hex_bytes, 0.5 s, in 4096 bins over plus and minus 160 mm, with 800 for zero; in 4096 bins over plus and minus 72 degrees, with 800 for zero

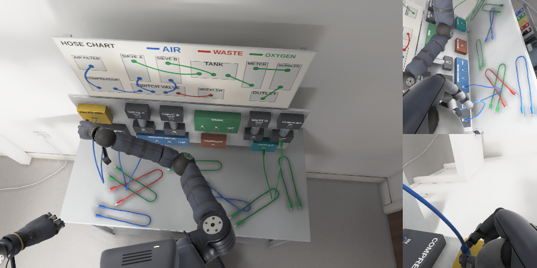R -464 1144 555, -4 74 67, -100 0 -7, 1, tips 15 37 124, 16 60 127, 7 45 63, -10 43 56, -22 42 51. L -520 1072 143, -17 91 39, -92 0 -39, 19, tips 15 -23 124, 15 -71 125, 6 -43 74, -10 -40 66, -22 -39 60. Base. Camera 1442, 0 91 42, 100 1 0

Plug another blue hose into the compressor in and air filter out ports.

7DC7F481A7F97FC809FFF800800800800800800800800800800800800800800800800800800800800800CD7800800800800800800800800800800800800800800800800800800
